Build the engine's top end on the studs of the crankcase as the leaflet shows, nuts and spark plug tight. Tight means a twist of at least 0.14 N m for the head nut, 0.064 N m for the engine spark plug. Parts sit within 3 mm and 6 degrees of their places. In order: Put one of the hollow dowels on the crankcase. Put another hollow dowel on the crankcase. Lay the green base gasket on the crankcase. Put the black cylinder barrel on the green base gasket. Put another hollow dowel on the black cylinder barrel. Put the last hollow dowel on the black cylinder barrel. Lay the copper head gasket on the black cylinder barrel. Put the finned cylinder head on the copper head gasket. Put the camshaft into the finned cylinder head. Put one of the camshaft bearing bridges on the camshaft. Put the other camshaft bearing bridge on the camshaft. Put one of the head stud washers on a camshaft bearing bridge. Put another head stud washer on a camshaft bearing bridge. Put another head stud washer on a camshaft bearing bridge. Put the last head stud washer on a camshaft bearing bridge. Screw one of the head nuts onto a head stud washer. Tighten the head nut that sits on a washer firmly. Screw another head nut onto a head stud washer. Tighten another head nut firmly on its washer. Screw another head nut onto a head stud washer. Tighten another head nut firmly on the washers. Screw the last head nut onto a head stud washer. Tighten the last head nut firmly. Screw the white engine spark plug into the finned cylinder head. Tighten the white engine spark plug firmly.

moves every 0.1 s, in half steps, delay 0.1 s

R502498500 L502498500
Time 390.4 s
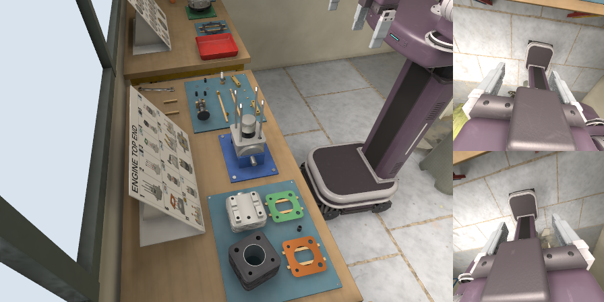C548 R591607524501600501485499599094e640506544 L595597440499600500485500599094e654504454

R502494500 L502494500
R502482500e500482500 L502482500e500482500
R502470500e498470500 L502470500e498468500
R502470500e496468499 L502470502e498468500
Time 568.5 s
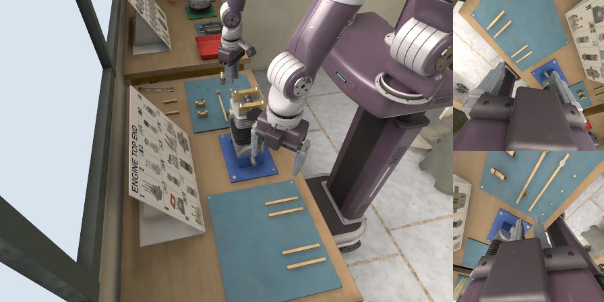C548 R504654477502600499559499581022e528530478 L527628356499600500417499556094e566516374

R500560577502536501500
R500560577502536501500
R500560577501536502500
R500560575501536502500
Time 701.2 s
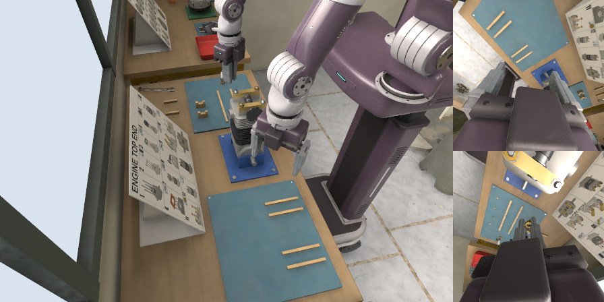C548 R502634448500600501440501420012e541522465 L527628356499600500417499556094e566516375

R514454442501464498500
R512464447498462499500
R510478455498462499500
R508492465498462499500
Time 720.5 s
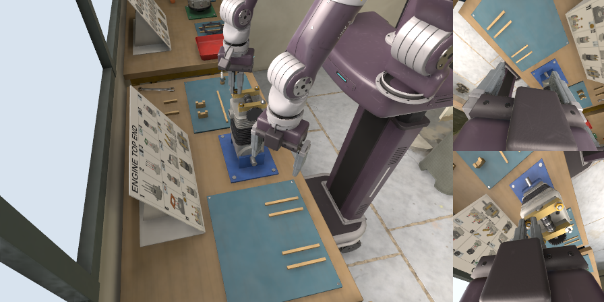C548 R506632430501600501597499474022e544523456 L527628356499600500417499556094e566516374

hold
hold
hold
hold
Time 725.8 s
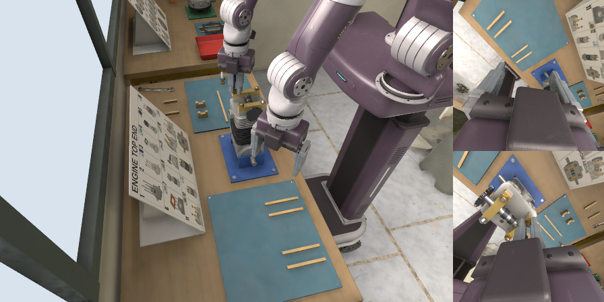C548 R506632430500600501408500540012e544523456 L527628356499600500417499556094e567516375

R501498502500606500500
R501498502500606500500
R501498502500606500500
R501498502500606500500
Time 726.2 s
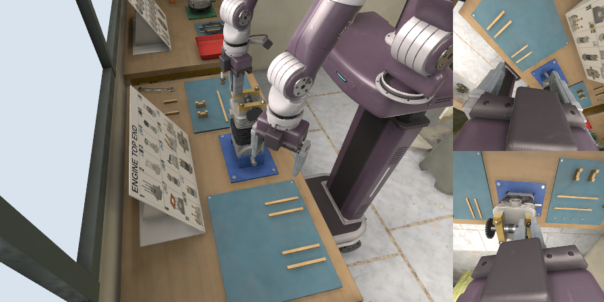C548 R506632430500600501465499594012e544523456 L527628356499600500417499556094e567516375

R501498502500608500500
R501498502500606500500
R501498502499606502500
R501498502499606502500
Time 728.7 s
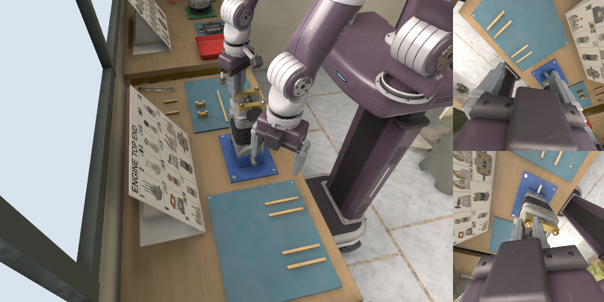C548 R506632430500600501564499577020e544523456 L527628356499600500417499556094e567516375

R501498502500394500500
R502498501500394500500
R502500501500394500500
R501500502500394500500
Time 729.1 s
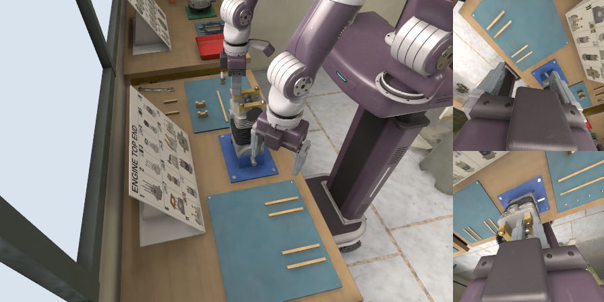C548 R506632430500600500489500599020e544523456 L527628356499600500417499556094e567516375

R501498502502394501500
R501498502502394501500
R502498501500392500500
R502498501500392500500
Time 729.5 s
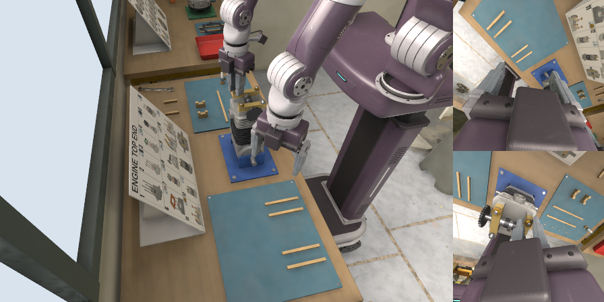C548 R506632430500600501421500561020e544523456 L527628356499600500417499556094e567516375

R501498502500394500500
R501498502500394500500
R501500502500394500500
R503500503500394500500
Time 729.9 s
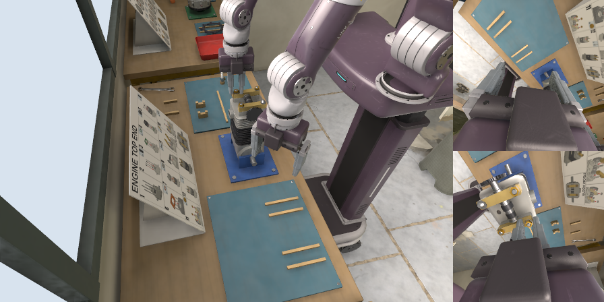C548 R506632430501600501401501486020e544523456 L527628356499600500417499556094e567516375

R503498503500394500500
R502498501499392502500
R502498501499394502500
R501498502500394500500
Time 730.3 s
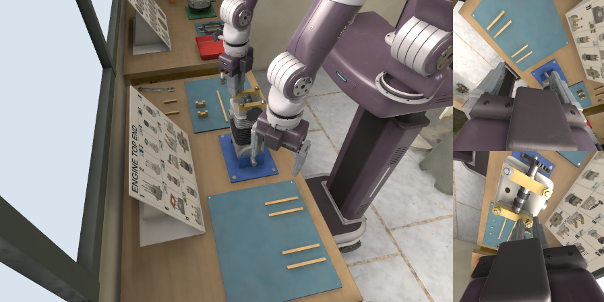C548 R506632430500600501442501419020e544523456 L527628356499600500417499556094e567516375

R501498502500394500500
R501498502500400500500
R502498501500438500500
R502498501500478500500
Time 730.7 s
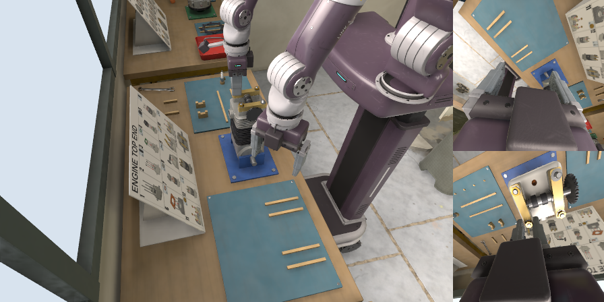C548 R506632430501600501512501401020e544523456 L527628356499600500417499556094e567516375

hold
R501500502500502500493
hold
R501498502499500502495
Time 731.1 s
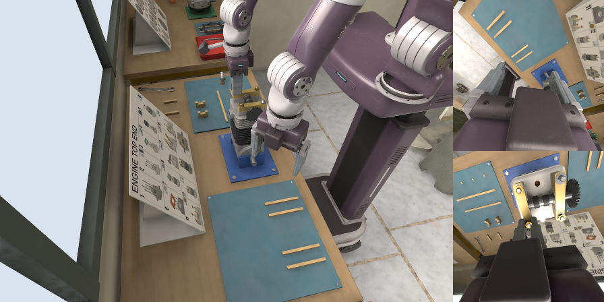C548 R506632430501600501516501401013e544523455 L527628356499600500417499556094e567516375

hold
R501498502500508500500
R501498502500544500500
R501498502500582500496
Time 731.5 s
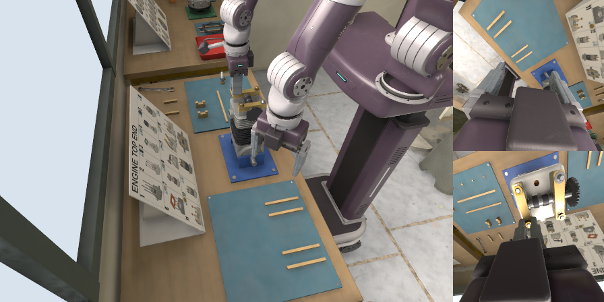C548 R506632430500600501509501400012e544523456 L527628356499600500417499556094e566516374

R501498502500602500500
R501498502500604500500
R501498502500604500500
R501498502500606500500
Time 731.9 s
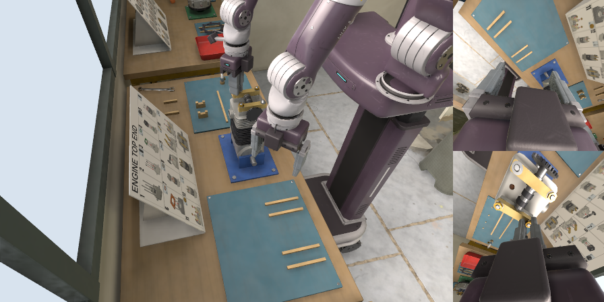C548 R506632430501600501439501421012e544523456 L527628356499600500417499556094e567516374

R501498502500606500500
R501498502500604500500
R501500502500604500500
R501500502500604500500
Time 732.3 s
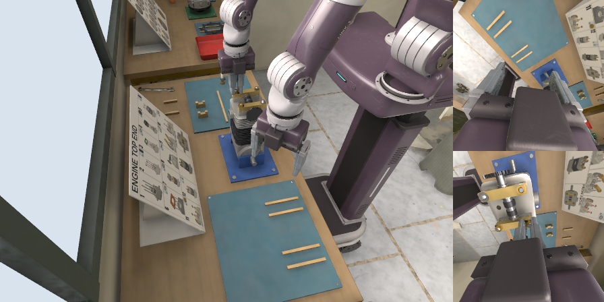C548 R506632430501600501401501488012e544523455 L527628356499600500417499556094e567516374

R503500503500604500500
R503500503500606500500
R503500503500606500500
R503500503500604500500
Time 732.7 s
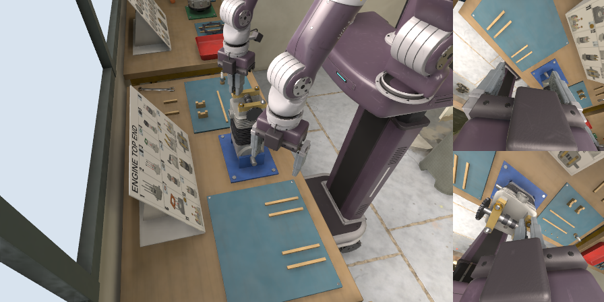C548 R506632430500600501422500563012e544523456 L527628356499600500417499556094e566516375

R503500503500604500500
R503500503500606500500
R503500503500606500500
R503500503500604500500
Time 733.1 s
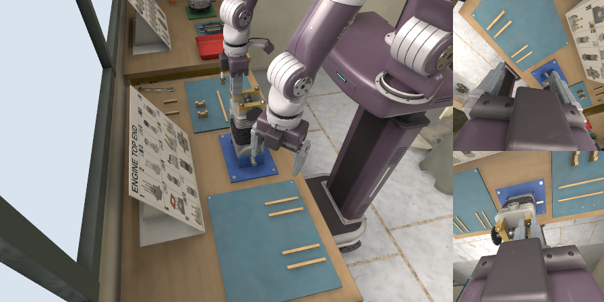C548 R506632430500600501490499599012e544523455 L527628356499600500417499556094e567516375

R503500503498604499500
R503500503498604499500
R503500503500606500500
R504500501500602500500
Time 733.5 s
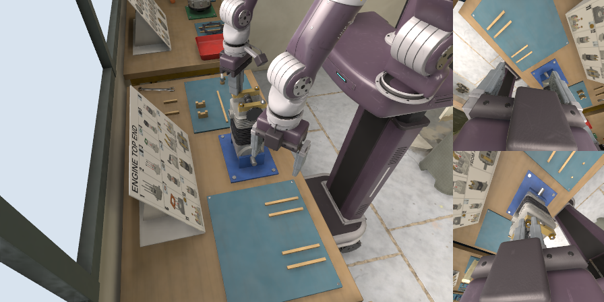C548 R506632430501600501564499577012e544523456 L527628356499600500417499556094e567516375

R504500501500588500500
R502500501500572500500
R501500502500558500500
R501498502500548500500
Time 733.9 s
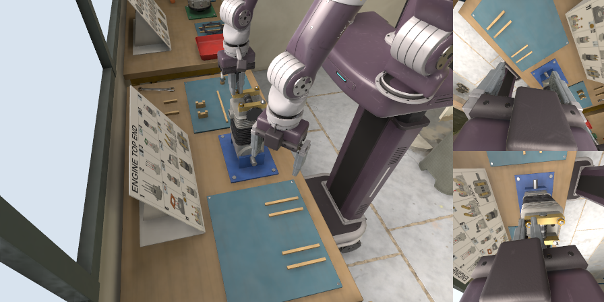C548 R506632430501600501596499526012e544523455 L527628356499600500417499556094e567516375

R501498502500542500500
R502498501500542500500
R502498501499544502500
R502498501499544502500
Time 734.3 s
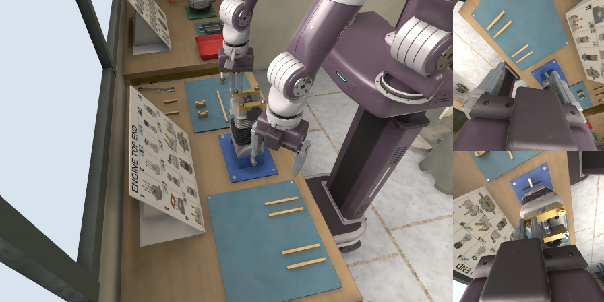C548 R506632430501600501600499495013e544523455 L527628356499600500417499556094e567516375

R501498502500542500500
R503498503500540500504
R503498503500526500500
hold
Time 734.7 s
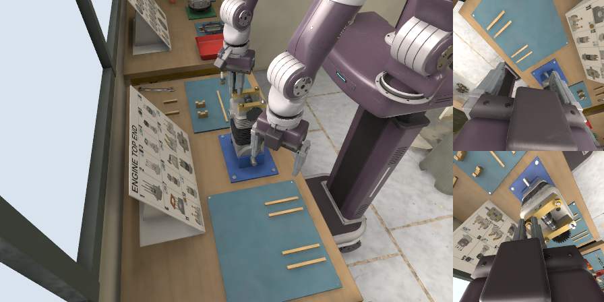C548 R506632430500600501594500466014e544523455 L527628356499600500417499556094e567516375

hold
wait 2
R502498501500500500510
R502498501500500500507
hold
